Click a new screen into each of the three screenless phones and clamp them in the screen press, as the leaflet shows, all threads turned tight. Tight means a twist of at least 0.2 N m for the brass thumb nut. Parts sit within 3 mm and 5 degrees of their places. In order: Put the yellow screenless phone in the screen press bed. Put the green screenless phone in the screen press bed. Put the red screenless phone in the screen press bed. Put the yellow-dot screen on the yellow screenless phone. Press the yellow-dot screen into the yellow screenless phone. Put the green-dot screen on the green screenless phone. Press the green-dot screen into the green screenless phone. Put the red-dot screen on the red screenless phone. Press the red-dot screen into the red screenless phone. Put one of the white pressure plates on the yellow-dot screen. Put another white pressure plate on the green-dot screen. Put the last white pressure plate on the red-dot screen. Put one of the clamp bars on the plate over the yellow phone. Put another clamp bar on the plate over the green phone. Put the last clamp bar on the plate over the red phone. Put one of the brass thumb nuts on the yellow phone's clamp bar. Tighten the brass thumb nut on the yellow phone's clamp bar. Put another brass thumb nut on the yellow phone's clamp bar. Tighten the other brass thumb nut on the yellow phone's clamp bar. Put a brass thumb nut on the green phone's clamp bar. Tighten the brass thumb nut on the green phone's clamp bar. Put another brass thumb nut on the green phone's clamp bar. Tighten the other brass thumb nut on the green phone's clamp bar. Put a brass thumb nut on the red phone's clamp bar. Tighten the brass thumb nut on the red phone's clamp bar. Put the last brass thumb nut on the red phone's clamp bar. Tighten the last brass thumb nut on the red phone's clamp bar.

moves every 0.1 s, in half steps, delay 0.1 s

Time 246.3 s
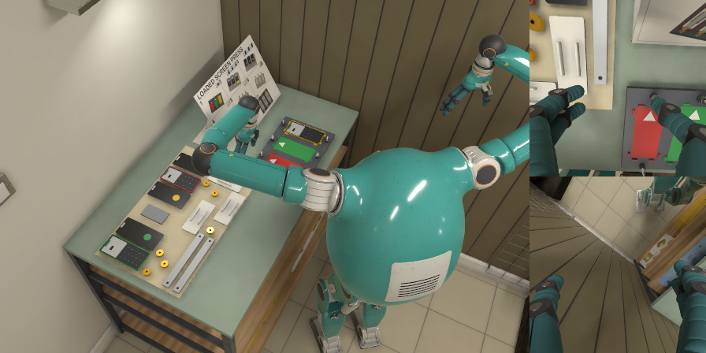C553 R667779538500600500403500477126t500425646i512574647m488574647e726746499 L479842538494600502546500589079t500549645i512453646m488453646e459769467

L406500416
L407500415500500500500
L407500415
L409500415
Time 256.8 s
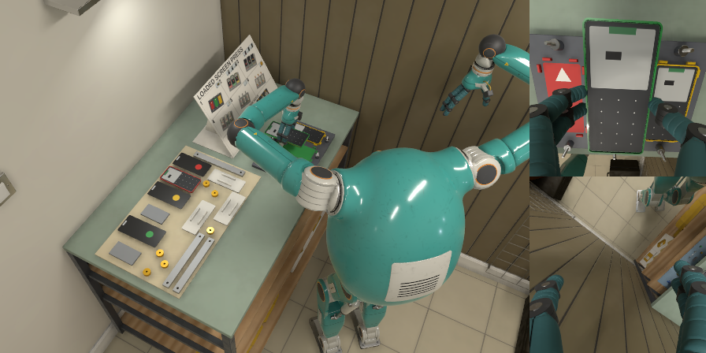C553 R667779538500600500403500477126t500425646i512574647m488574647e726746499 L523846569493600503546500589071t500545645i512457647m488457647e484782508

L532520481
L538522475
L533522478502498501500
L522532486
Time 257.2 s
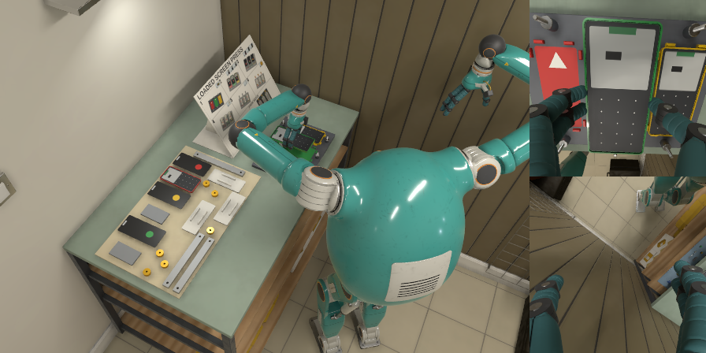C553 R668779538500600500403500477126t500425646i512574647m488574647e726746499 L531851565493600504546500589071t500545645i512457647m488457647e485784508

L508540496
L502534501
L500524500
L500514500
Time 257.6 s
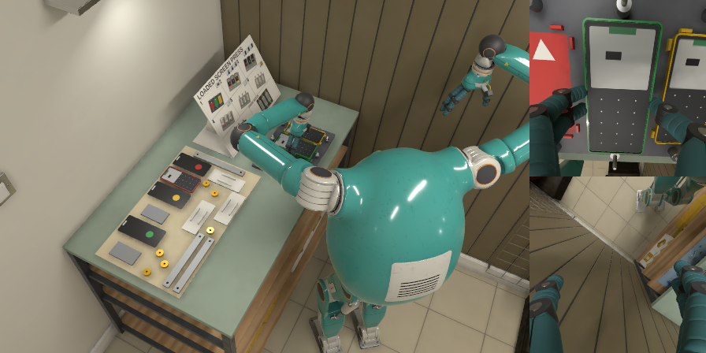C553 R667779538500600500403500477126t500425646i512574647m488574647e726746499 L532859565493600504546500589071t500545645i512457647m488457647e486788508

L500510500
hold
hold
hold
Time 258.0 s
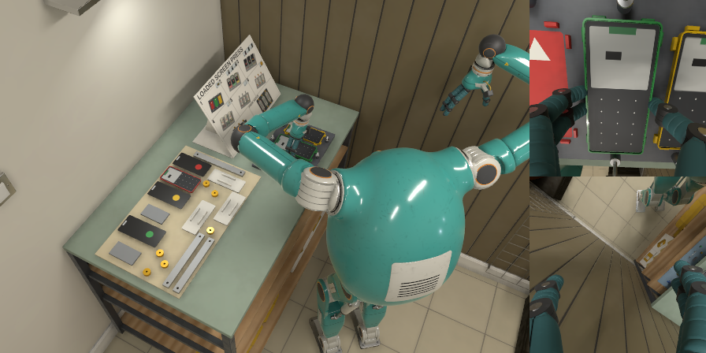C553 R667779538500600500403500477126t500425646i512574647m488574647e726746499 L532860565493600504546500589071t500545645i512457647m488457647e486789508

Lt500491500i500507500m500507500
Lt500499500i500500501m500500501
L500500500t500501500i500499500m500499500
Lt500503500i500498500m500498500
Lt500504500i500497500m500497500
Lt500503500i500496500m500496500
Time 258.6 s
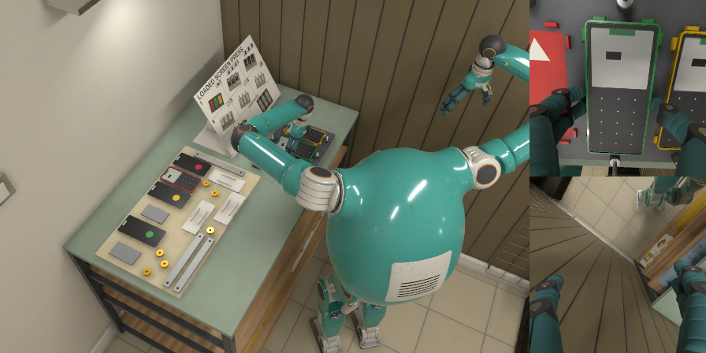C553 R667779538500600500403500477126t500425646i512574647m488574647e726746499 L532860565493600504546500589075t500547645i512455647m488455647e486789508

hold
hold
L500476500t500496500i500503499m500504499
L498448499t500494500i500503500m500503500
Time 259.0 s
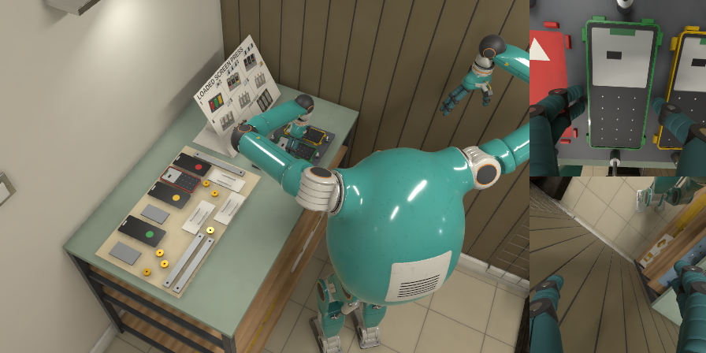C553 R667779538500600500403500477126t500425646i512574647m488574647e726746499 L532860565493600504546500589081t500550645i512452647m488452647e486788508

L486422497t500496500i500502500m500502500
L468420489t500496500i500503500m500503500
L434442477498502499500t500491500i500508500m500508500
L404478466t500501500i500501500m500501500
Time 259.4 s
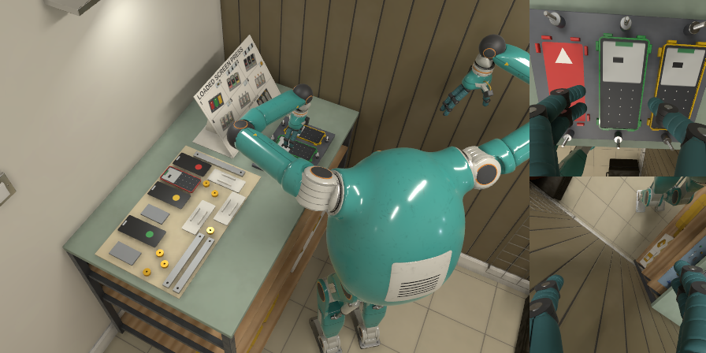C553 R668779538500600500403500477126t500425646i512574647m488574647e726746499 L527844563493600504546499589071t500544645i512456647m488456647e480780504

L389494461t500503500
L387498461
L386498462
L389500461499500497500
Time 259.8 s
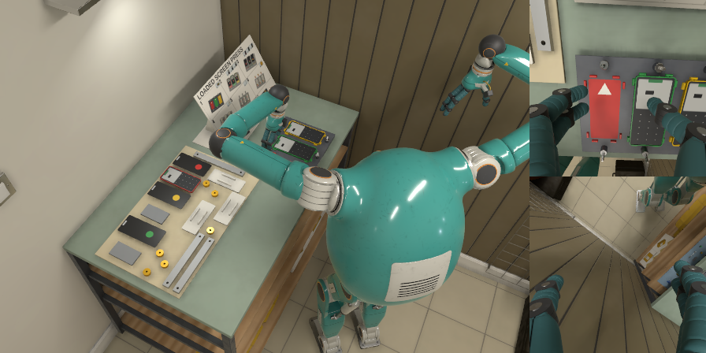C553 R667779538500600500403500477126t500425646i512574647m488574647e726746499 L503842555494600503546500589071t500545645i512457647m488457647e467776487

L389500461
L389500461
L388500463
L388498463e484474443
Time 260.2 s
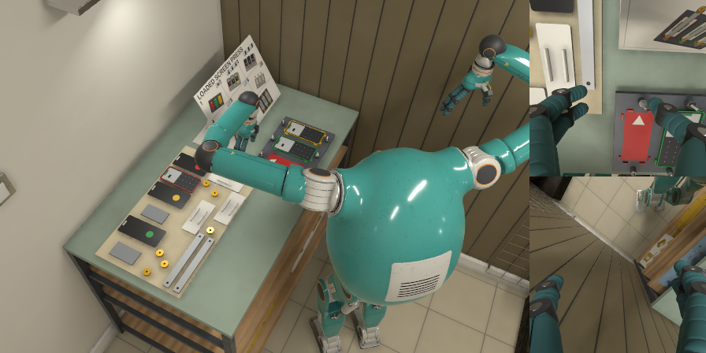C553 R667779538500600500403500477126t500425646i512574647m488574647e726746499 L478842546495600503546500589072t500545645i512456647m488456647e461772471

L389498461
L386498462501500498500
L389504461499500497500
L390506464
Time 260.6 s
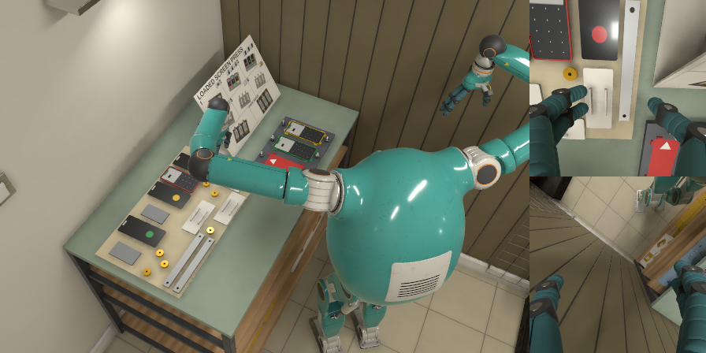C553 R668779538500600500403500477126t500425646i512574647m488574647e726746499 L453842537496600503546499589072t500545645i512456647m488456647e458768461

L395512466500500500500
L404518466
L417526471
L433530479500500500500
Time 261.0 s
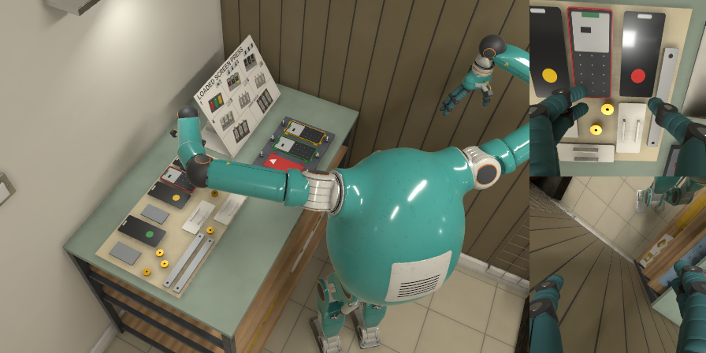C553 R668779538500600500403500477126t500425646i512574647m488574647e726746499 L431845529496600503546499589072t500545645i512456647m488456647e458770459

L453528484
L466524488
L481514493
hold
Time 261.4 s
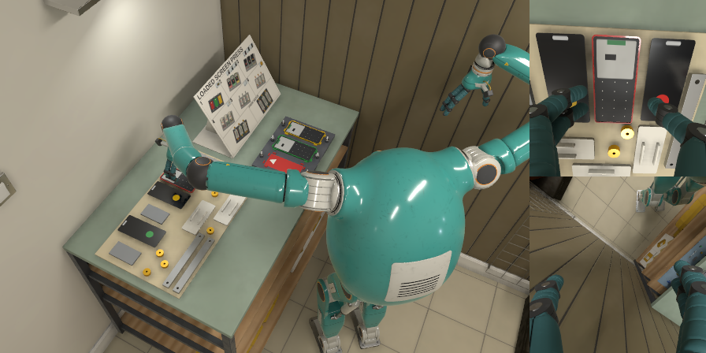C553 R667779538500600500403500477126t500425646i512574647m488574647e726746499 L421850525496600503546499589072t500545645i512456647m488456647e458773461

hold
hold
L509510516492498504500
L517520529486498510500
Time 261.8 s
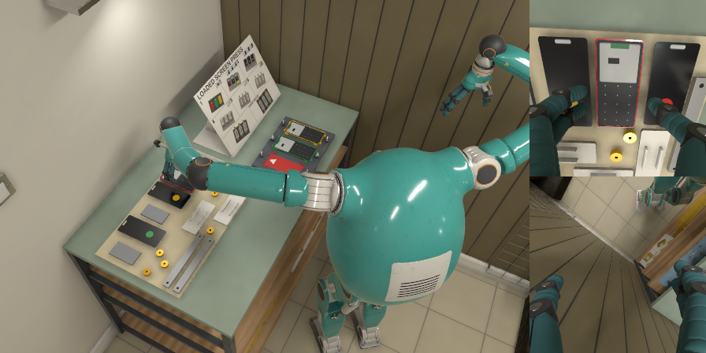C553 R667779538500600500403500477126t500425646i512574647m488574647e726746499 L421851526496600502546500589072t500545645i512456647m488456647e458774462

L519524536483500513500
L518522534483500511500
L512526519489498507500
L504530506
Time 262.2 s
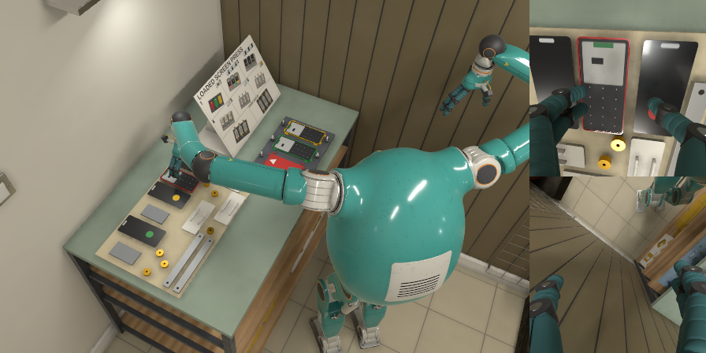C553 R668779538500600500403500477126t500425646i512574647m488574647e726746499 L425856533489599490545514588072t500545645i512456647m488456647e461779473

L500522500
L501508503
L504506508
L506502513
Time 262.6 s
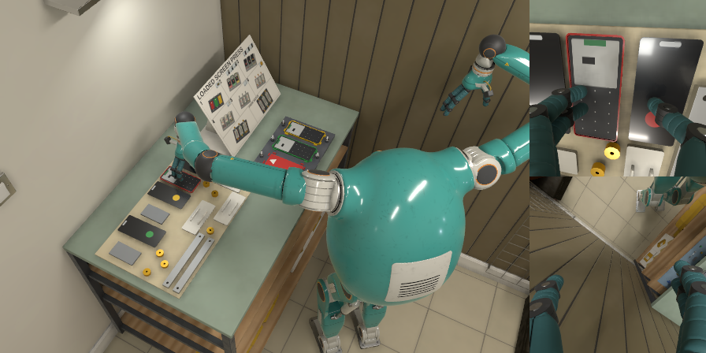C553 R668779538500600500403500477126t500425646i512574647m488574647e726746499 L426859533488599490544515588071t500544645i512456647m488456647e462781474

L506490508t500503501
L501478498500500500500
L487478476510502495500
L478490459521502488500
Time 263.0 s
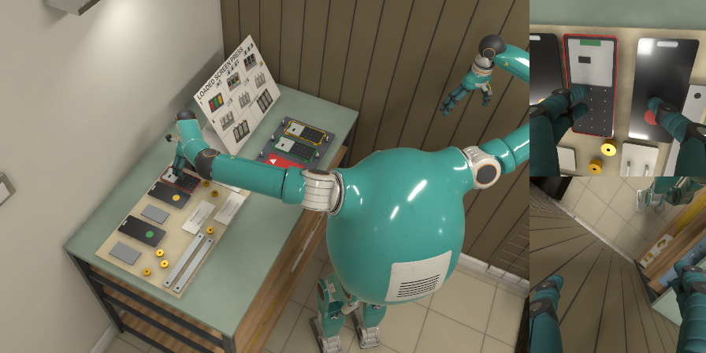C553 R667779539500600500403500477126t500425646i512574647m488574647e726746499 L426856534489599491545513588073t500546646i512456647m488456647e461778471

L472498446524502485500t500499500
L472500446524502485500
L472500448524500485500
L475502451524500487500
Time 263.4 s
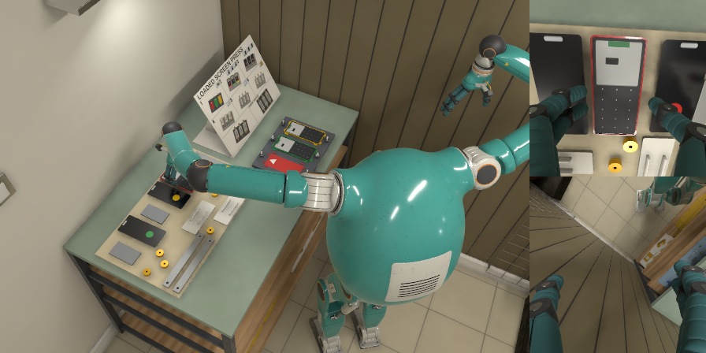C553 R667779538500600500403500477126t500425646i512574647m488574647e726746499 L420856523498600508546493588072t500545646i512456647m488456647e457774455

L483514469515500493500
L493526489e499506496
L499522497e501504504
L498508495
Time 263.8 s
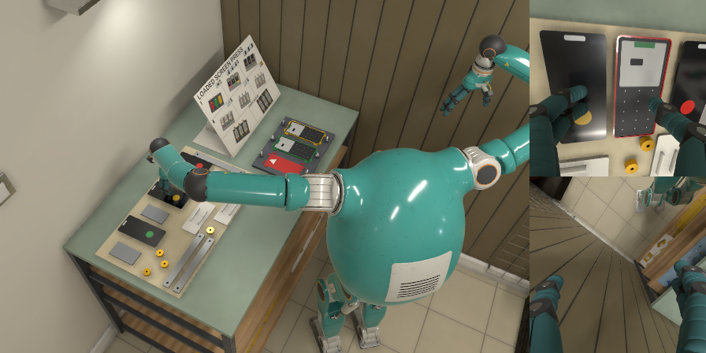C553 R668779538500600500403500477126t500425646i512574647m488574647e726746499 L417858518502598517546483587072t500545646i512456647m488457646e457774452

L494508487m500498501
L491504482
L493492485m500495501
L499480497m500494501
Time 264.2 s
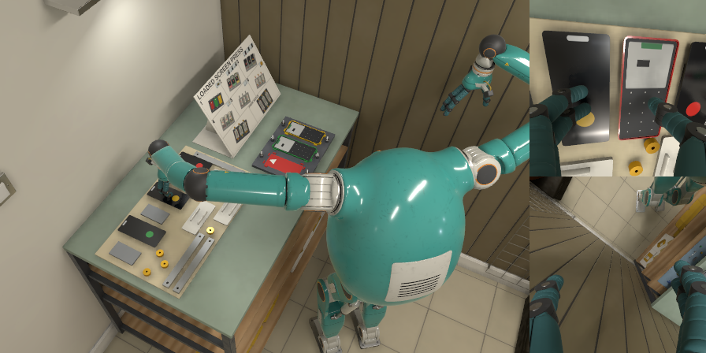C553 R668779538500600500403500477126t500425646i512574647m488574647e726746499 L416858515502599517546484587071t500545646i512457647m488459647e457773450

L512480521494500504500m500497500
L522490541485500507500m500500499
L526498552482500511500
L523498548482500511500m500501500
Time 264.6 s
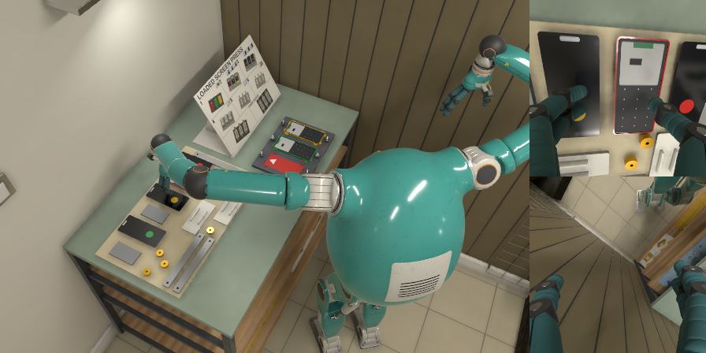C553 R668779538500600500403500477126t500425646i512574647m488574647e726746499 L419855521499599510546491588073t500545646i512456647m488455647e457774456

L513498530489500507500
hold
hold
hold
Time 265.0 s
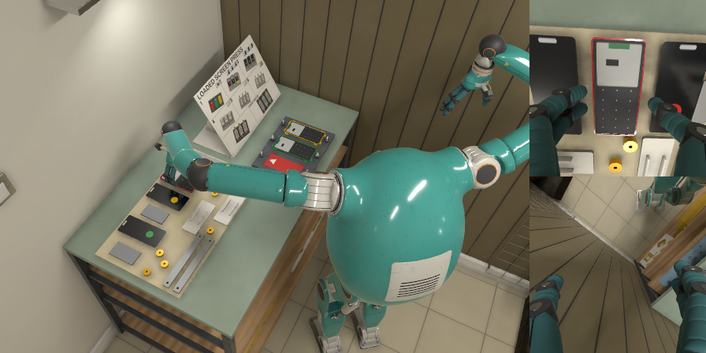C553 R668779538500600500403500477126t500425646i512574647m488574647e726746499 L421855526495600504546499589072t500545646i512456647m488456647e458775461

L503510499
L503518499498500499500
L501520498
L498516499
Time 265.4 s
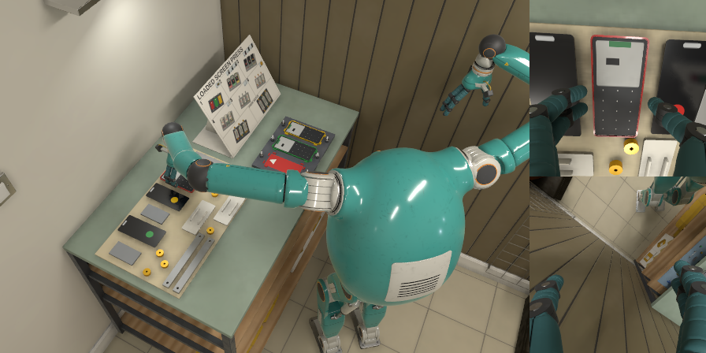C553 R668779538500600500403500477126t500425646i512574647m488574647e726746499 L422858525496600503546499589072t500545646i512456647m488456647e458776461

L500516500
L500516500
L500514500
L500512500
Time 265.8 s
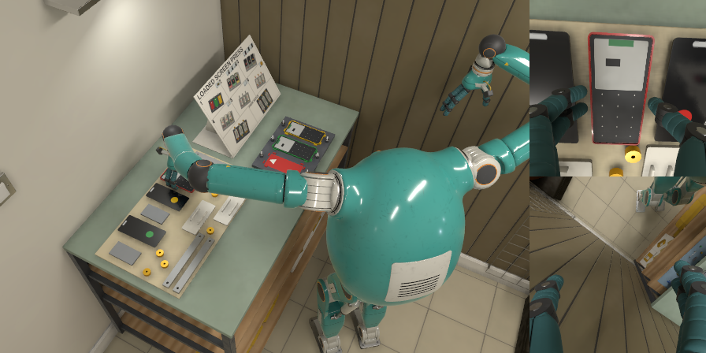C553 R668779538500600500403500477126t500425646i512574647m488574647e726746499 L421861525496600503546500589072t500545646i512456647m488456647e458778462

hold
hold
hold
Lt500496500i500505500m500505500
hold
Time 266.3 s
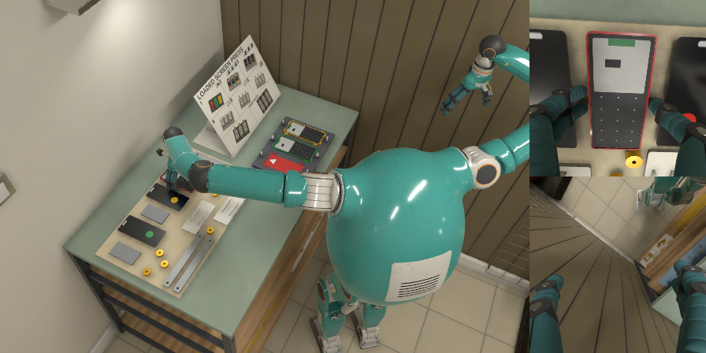C553 R668779538500600500403500477126t500425646i512574647m488574647e726746499 L421862525495600503546499589072t500545646i512456647m488456647e458779462

Lt500496500i500505500m500505500
Lt500501500i500500499m500505500
Lt500494499i500504499
Lt500487498i500509499m500508499
Lt500481497i500513499m500512498
hold
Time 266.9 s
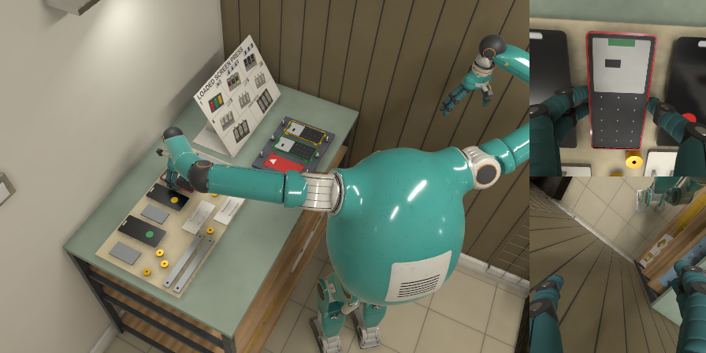C553 R667779538500600500403500477126t500425646i512574647m488574647e726746499 L421862525495600503546500589064t500541645i512461647m488461647e458779462

Lt500482497i500515499m500514498
hold
Li500514498
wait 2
L500474500
L502446501
L514420503
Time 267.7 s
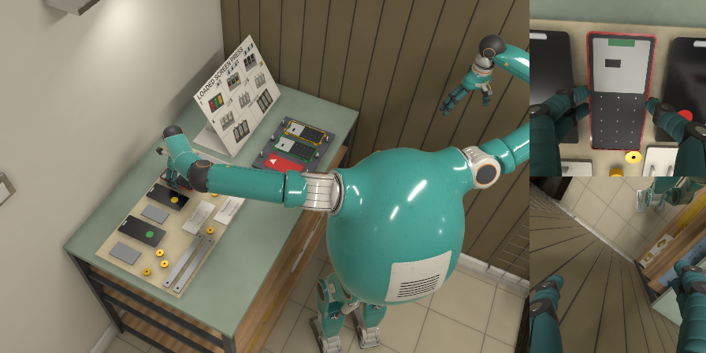C553 R667779538500600500403500477126t500425646i512574647m488574647e726746499 L421856525495600503546499589064t500541645i512461647m488461647e458776461

L537416504
L571440508499500502500
L604474511
L618490514
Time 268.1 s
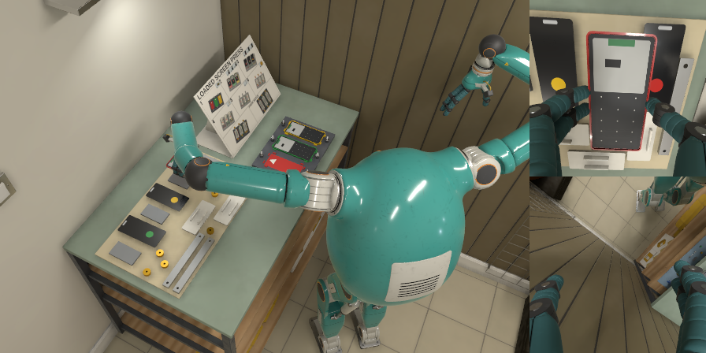C553 R667779538500600500403500477126t500425646i512574647m488574647e726746499 L436844527494600503546500589064t500541645i512461647m488461647e458767456

L620494514
L620494514
L622496515e503500522
L619496516
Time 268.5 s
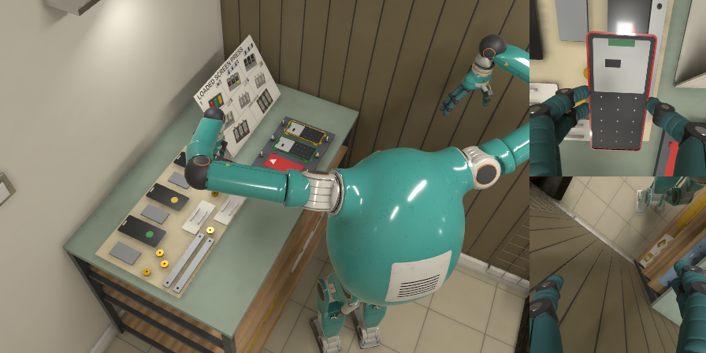C553 R667779538500600500403500477126t500425646i512574647m488574647e726746499 L463843531495600503546500589064t500541645i512461647m488461647e458766457

L621496519
L619496524
L616496532500498500500
L607502539
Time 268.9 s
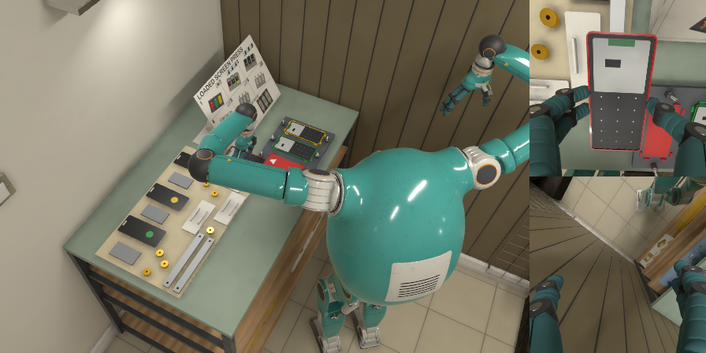C553 R667779538500600500403500477126t500425646i512574647m488574647e726746499 L489842536495600503546500589064t500541645i512461647m488461647e460771469

L599508545
L580516543e529528574
L566522536e530524561
L552522527e524522547
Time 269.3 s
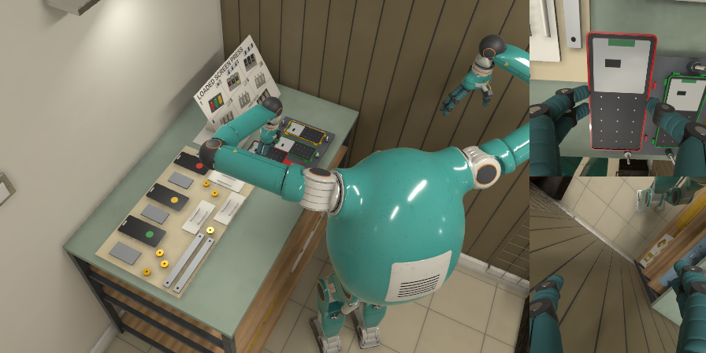C553 R667779538500600500403500477126t500425646i512574647m488574647e726746499 L507846545495600502545500589064t500541645i512461647m488461647e466778485

L538516519
L520512509
hold
hold
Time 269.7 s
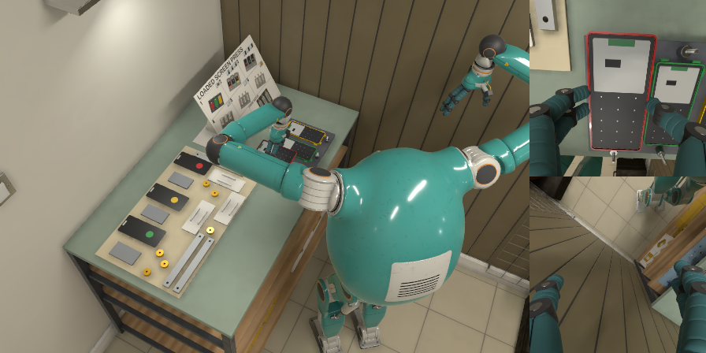C553 R668779538500600500403500477126t500425646i512574647m488574647e726746499 L512848548495600503545500589064t500541645i512461647m488461647e469780489

hold
hold
L516508491
L530514481
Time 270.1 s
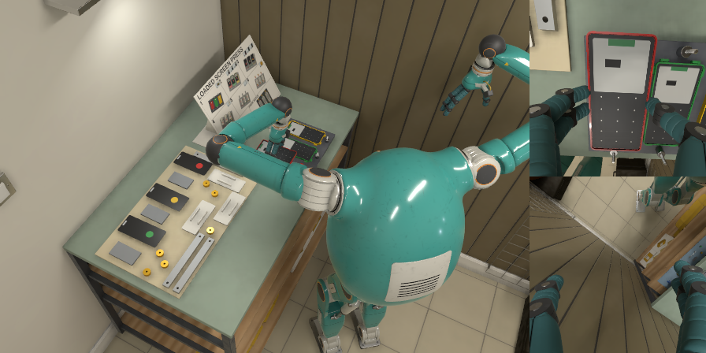C553 R667779538500600500403500477126t500425646i512574647m488574647e726746499 L513849548495600503545500589064t500541645i512461647m488461647e469781489

L535518478
L533518480
L522528486500502500500
L508532496
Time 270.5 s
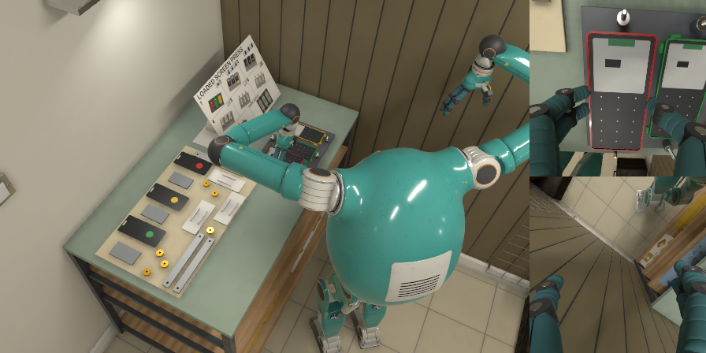C553 R668779538500600500403500477126t500425646i512574647m488574647e726746499 L520854544495600503546500589064t500541645i512461647m488461647e470784491

L502530501
L502522501
L500514500
L498508499
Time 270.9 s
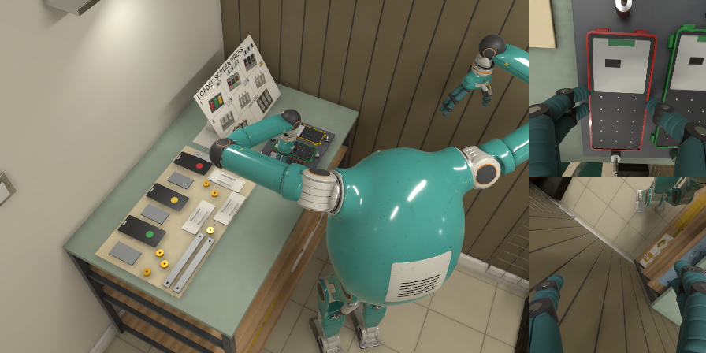C553 R667779538500600500403500477126t500425646i512574647m488574647e726746499 L520859544495600503546500589064t500541645i512461647m488461647e471787491

L500504500
hold
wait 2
L500500500t500491499i500507499m500507499
L498502499500498500500t500499500i500501500m500501500
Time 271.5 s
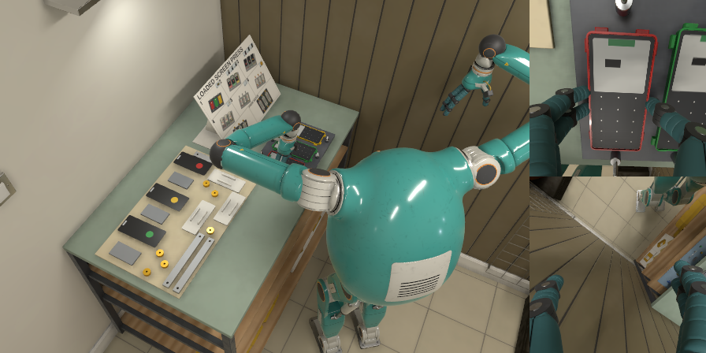C553 R667779538500600500403500477126t500425646i512574647m488574647e726746499 L520860544495600503546500589064t500542645i512460647m488461647e471787491

Lt500502500i500499500m500498500
L500500500t500503500i500497500m500497500
Lt500503500i500496500m500496500
hold
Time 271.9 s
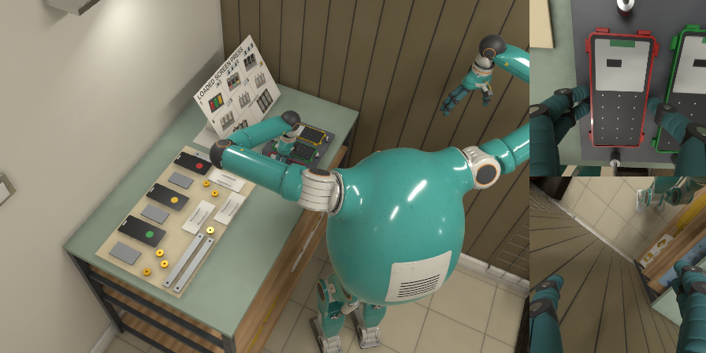C553 R667779538500600500403500477126t500425646i512574647m488574647e726746499 L520860544495600503545500589070t500545645i512458647m488458647e471788491

Lt500501500
hold
L500496500t500502500i500498500m500498500
L500472500
L496444499
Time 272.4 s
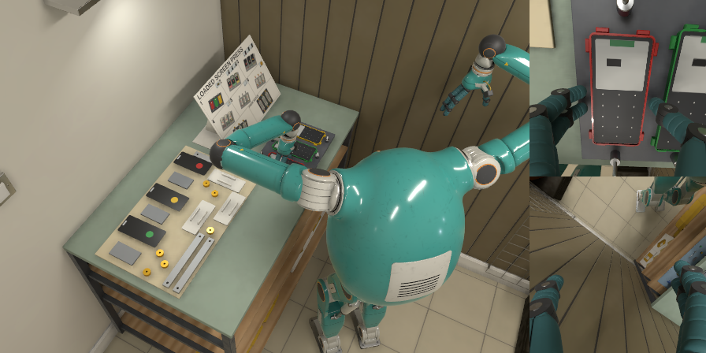C553 R667779538500600500403500477126t500425646i512574647m488574647e726746499 L520858544495600503546500589075t500547645i512455647m488455647e470786491

L479424493
L457420485
L420446474
L392482462499502497500
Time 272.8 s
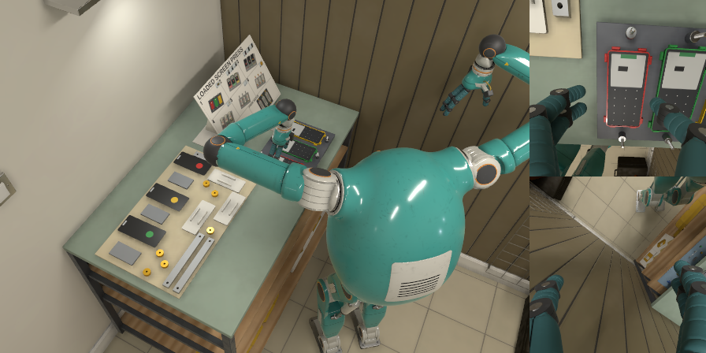C553 R668779538500600500403500477126t500425646i512574647m488574647e726746499 L510843540495600503546500589076t500547645i512455647m488454647e465777483

L379498458
L378500460499500497500e474456410
L378500460
L381500459499500497500
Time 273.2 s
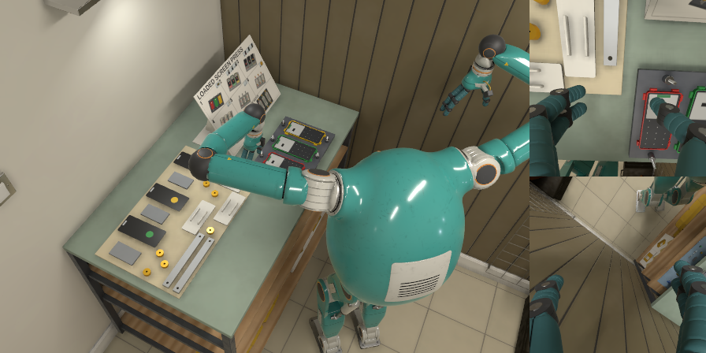C553 R667779538500600500403500477126t500425646i512574647m488574647e726746500 L484843531497600503546499589076t500547645i512454647m488454647e458768462

L381500459499502497500
L380500460
L378500460498500499500
L378500460499500497500
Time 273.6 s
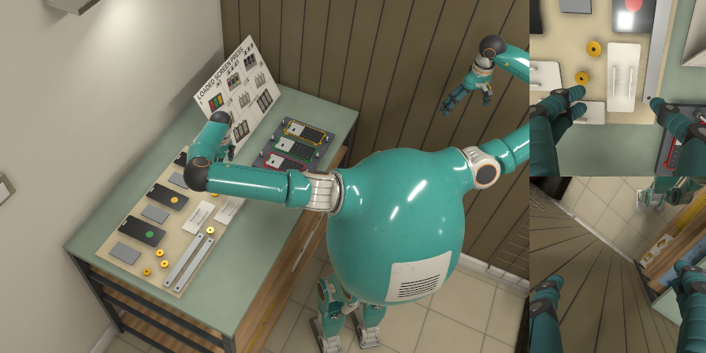C553 R667779538500600500403500477126t500425646i512574647m488574647e726746499 L457842522498600502546499589076t500547645i512454647m488454647e458762449

L380502460499500497500
L378504460499502497500
L384512462
L390520464498500499500
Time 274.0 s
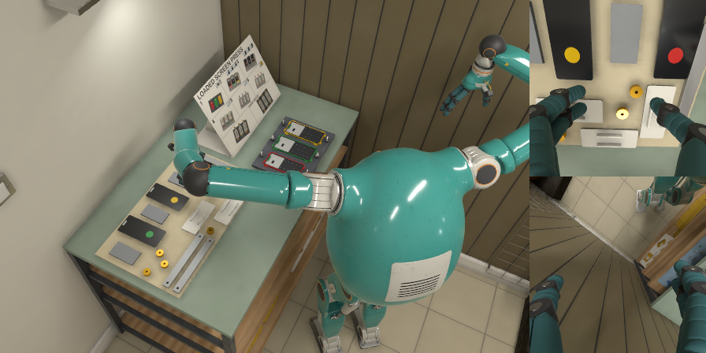C553 R668779538500600500403500477126t500425646i512574647m488574647e726746499 L431843512501600501547499588076t500547645i512454647m488454647e458762446

L409528468
L424532474500500500500
L445532483
L460528488
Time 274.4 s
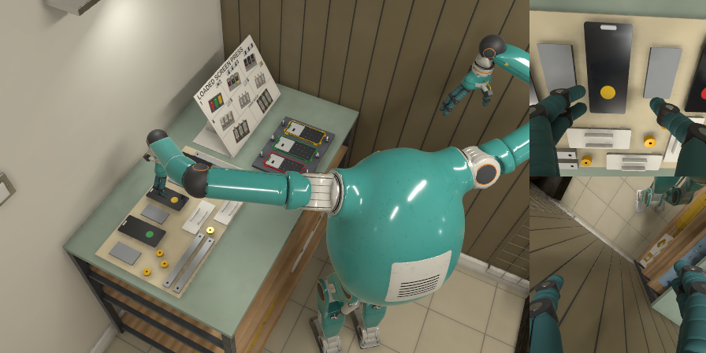C553 R667779538500600500403500477126t500425646i512574647m488574647e726746500 L414850506501600500547499588076t500547645i512454647m488454647e457769450

L479516495
hold
hold
hold
